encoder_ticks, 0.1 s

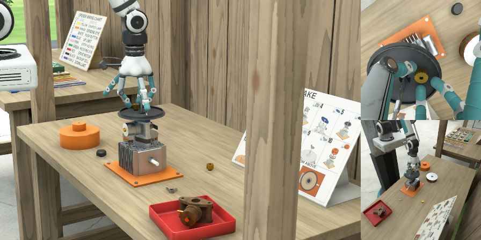R joints 1 22 128 0 30 -22, 465 -7 957, 0 0 -100, 94 34 0, 34, tips 0 -25 147, 113 -37 129, 15 21 147, -15 20 147, -110 -35 132. Torso joints 762. Base. Camera 30 -1671 1395, 32 91 -28, 94 -33 0
2062,2301,3502,2053,2390,1800,34,0,-25,147,113,-37,129,15,21,147,-15,20,147,-110,-35,132,762,0,0,2048

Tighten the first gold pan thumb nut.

2060,2308,3502,2050,2386,1543,35,0,-25,147,113,-37,129,16,21,147,-15,20,146,-114,-37,128,762,0,0,2048
